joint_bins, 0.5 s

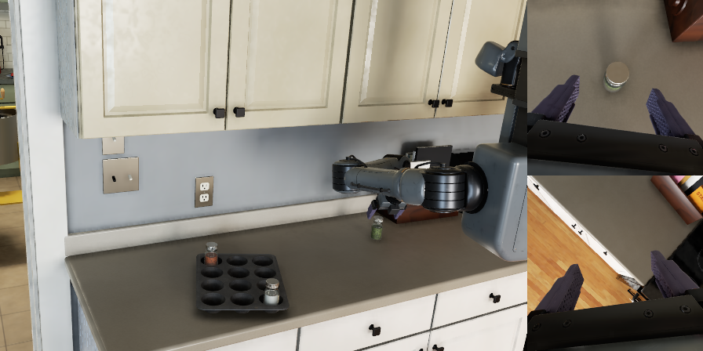R joints 67 119 -18 140 -72 49 -105, 274 -359 434, 42 33 -85, 86 -45 25, 94. L joints 78 21 -88 87 -60 -41 -46, 630 36 115, 61 -9 -79, -15 -99 0, 94. Torso joints 585. Base. Camera -1091 1113 887, 90 -31 -31, -31 -95 6

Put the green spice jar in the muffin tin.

128 128 128 128 128 128 128 255 123 120 121 105 150 133 108 254 128 128 128 128
